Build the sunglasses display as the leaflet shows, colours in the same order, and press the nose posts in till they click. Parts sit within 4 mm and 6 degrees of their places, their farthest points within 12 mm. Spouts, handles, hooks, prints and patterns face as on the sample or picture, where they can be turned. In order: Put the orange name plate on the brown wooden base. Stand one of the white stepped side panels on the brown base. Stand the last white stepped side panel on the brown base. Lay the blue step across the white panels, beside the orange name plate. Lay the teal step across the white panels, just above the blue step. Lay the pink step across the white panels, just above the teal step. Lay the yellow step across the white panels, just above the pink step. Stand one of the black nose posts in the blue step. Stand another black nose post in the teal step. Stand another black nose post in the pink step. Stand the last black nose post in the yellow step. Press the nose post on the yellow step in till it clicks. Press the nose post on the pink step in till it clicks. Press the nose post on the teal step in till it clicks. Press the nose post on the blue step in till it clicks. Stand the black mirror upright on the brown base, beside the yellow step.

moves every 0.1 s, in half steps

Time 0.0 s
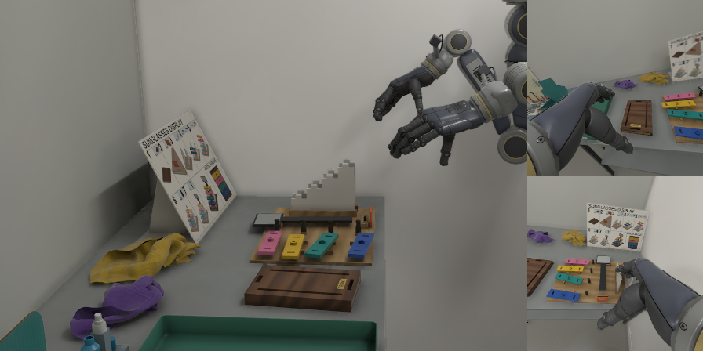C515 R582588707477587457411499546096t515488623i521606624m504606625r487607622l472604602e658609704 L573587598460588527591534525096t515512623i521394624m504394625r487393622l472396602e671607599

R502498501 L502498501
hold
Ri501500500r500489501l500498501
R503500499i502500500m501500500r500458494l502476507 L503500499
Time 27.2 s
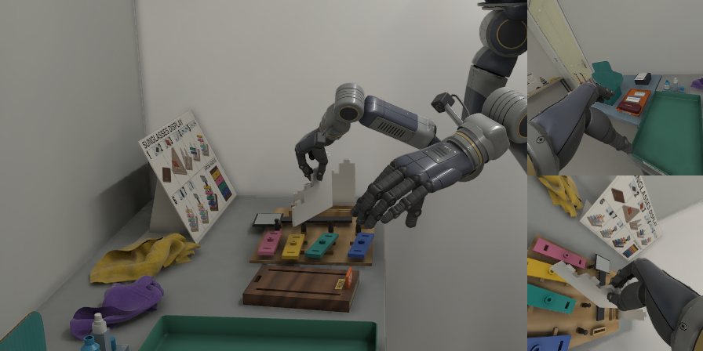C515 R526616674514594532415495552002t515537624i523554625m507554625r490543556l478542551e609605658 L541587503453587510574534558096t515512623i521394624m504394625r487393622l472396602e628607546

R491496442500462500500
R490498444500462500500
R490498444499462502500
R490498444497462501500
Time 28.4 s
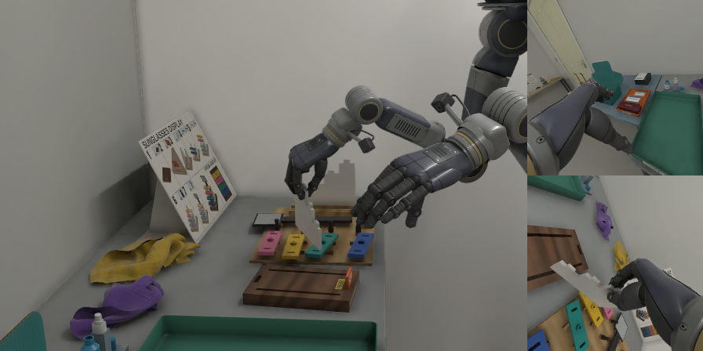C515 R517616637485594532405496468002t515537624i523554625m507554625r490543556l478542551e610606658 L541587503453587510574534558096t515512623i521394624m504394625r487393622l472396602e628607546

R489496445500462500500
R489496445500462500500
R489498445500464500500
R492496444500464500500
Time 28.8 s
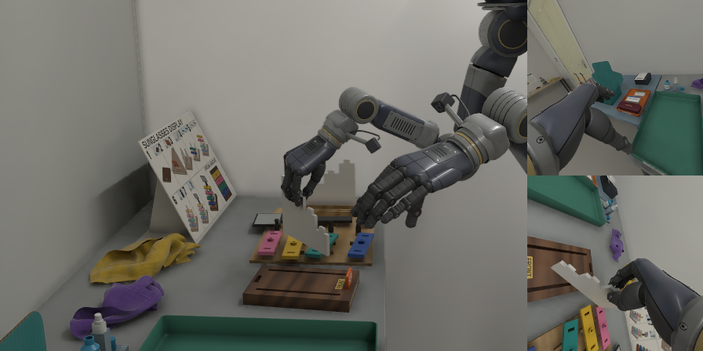C515 R513616624478594527418497443002t515537624i524554625m506554625r490543556l478542551e606604658 L541587503453587510574534558096t515512623i521394624m504394625r487393622l472396602e628607546

R492496444498462499500
R489496445498462499500
R489498447500462500500
R489498445499462502500
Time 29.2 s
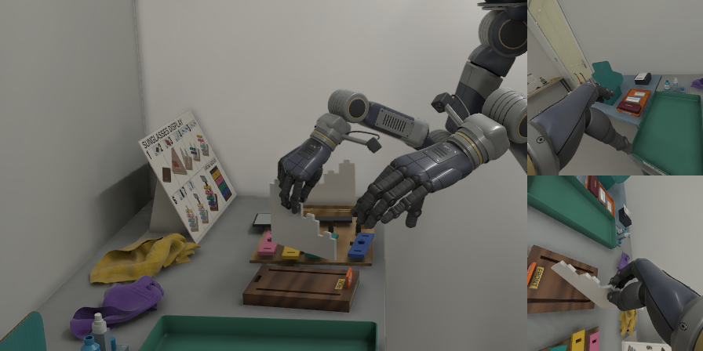C515 R510615612471594519438497421002t515537624i524554625m506554625r490543556l478542551e600602658 L541587503453587510574534558096t515512623i521394624m504394625r487393622l472396602e628607546

R489500445500462500500
R489506445500462500500
R489512447500462500500
R490526450498464499500
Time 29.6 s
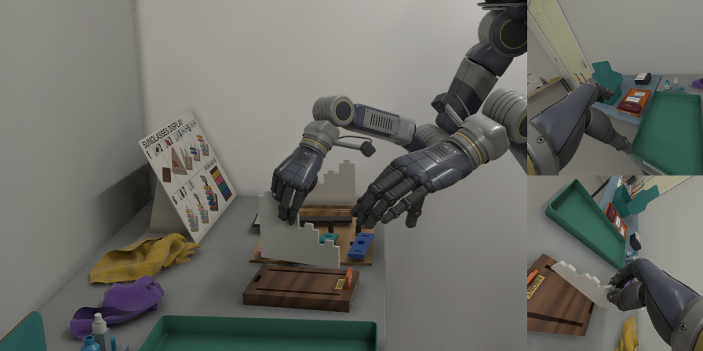C515 R507618599467594511463498407002t515537624i524554625m506554625r490543556l478542551e593598657 L541587503453587510574534558096t515512623i521394624m504394625r487393622l472396602e628607546

R490540454498468499500
R494544468499478502500
R498538487499488502500
R503524497
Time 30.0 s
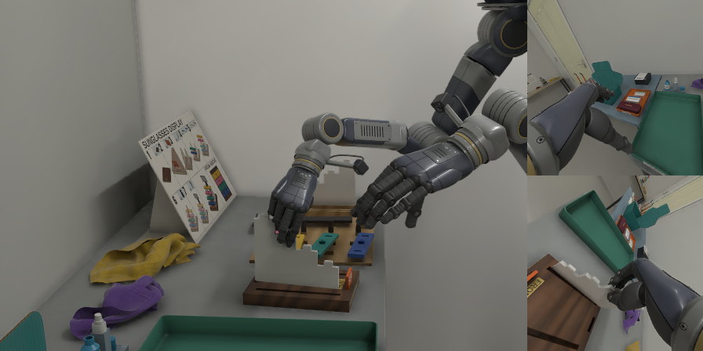C515 R506627593466594506477498403002t515537624i524554625m506554625r490543556l478542551e590596655 L541587503453587510574534558096t515512623i521394624m504394625r487393622l472396602e628607546

hold
hold
hold
Rm500492497
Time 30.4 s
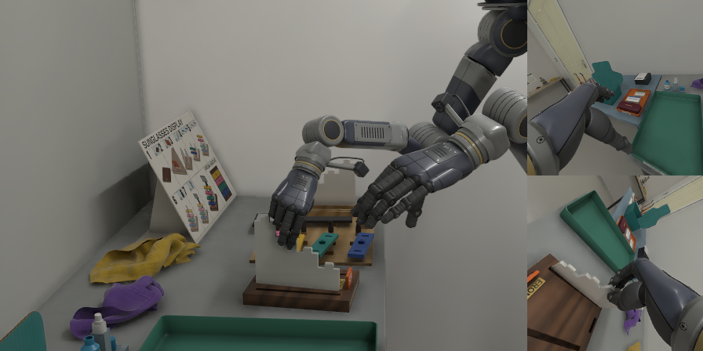C515 R506627593466594505477497403002t515537624i524554625m506554625r490543556l478542551e591596655 L541587503453587510574534558096t515512623i521394624m504394625r487393622l472396602e628607546

hold
hold
hold
hold
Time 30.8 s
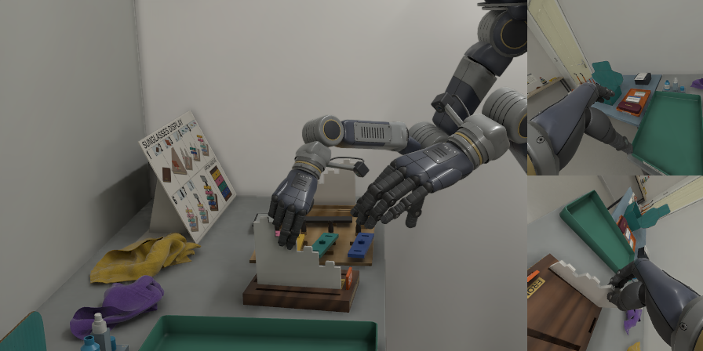C515 R506627593466594505477497403002t515537624i524554625m507554626r490543556l478542551e591596655 L541587503453587510574534558096t515512623i521394624m504394625r487393622l472396602e628607546

hold
hold
R501498503499498502500
R502500501498498506500
